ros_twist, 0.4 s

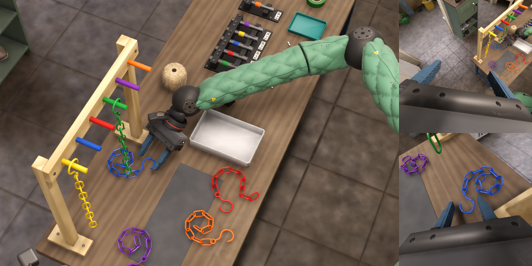R 843 -308 25, 34 65 -68, 88 -47 0, 53. L 796 265 621, 56 -47 -68, -81 -51 -31, 110. Camera 417 520 1665, 17 -50 -85, -95 -32 0

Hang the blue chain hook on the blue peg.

right_twist: {linear: {x: 0.004, y: 0.008, z: -0.023}, angular: {x: 0.00, y: 0.01, z: 0.01}}
right_gripper: {position: 0.053}
left_twist: {linear: {x: -0.002, y: 0.002, z: 0.001}, angular: {x: 0.00, y: 0.00, z: 0.00}}
left_gripper: {position: 0.110}
